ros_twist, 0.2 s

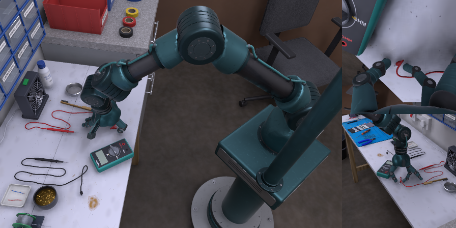R 447 455 769, 5 -21 -98, 89 46 -6, 67, tips 0 -26 145, 35 103 128, 12 103 129, -12 15 144, -35 103 128. Camera -127 763 1654, 43 -46 -77, -64 -76 9

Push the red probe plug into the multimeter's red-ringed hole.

twist: {linear: {x: 0.000, y: 0.000, z: 0.000}, angular: {x: 0.00, y: 0.00, z: 0.00}}
gripper: {position: 0.070}
thumb: {thumb_x: 0.000, thumb_y: 0.029, thumb_z: 0.011}
index: {index_x: 0.000, index_y: 0.000, index_z: 0.000}
middle: {middle_x: 0.000, middle_y: 0.000, middle_z: 0.000}
ring: {ring_x: 0.000, ring_y: 0.000, ring_z: 0.000}
little: {little_x: 0.000, little_y: 0.000, little_z: 0.000}
